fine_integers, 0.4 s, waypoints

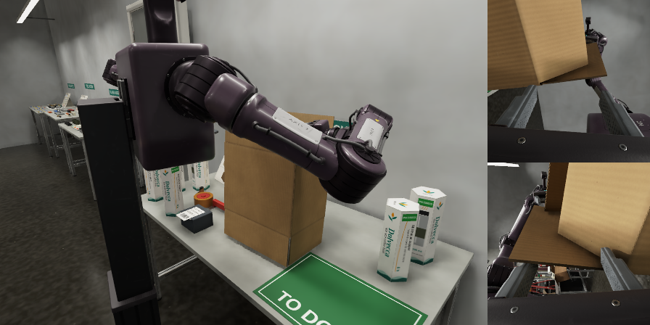R 448 -10 493, -32 93 -16, 23 -9 -97, 75. L 335 408 501, 26 -96 -14, -13 -18 98, 75. Base. Camera -127 -744 725, 44 84 -32, 88 -47 -3
44773,-957,49273,-16757,-4448,999,7545,33505,40756,50102,17172,778,3290,7490,0,0,0

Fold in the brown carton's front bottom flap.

41981,-1440,48893,-16758,-4389,1040,7537,33418,40741,50106,17179,774,3295,7490,-4,0,0
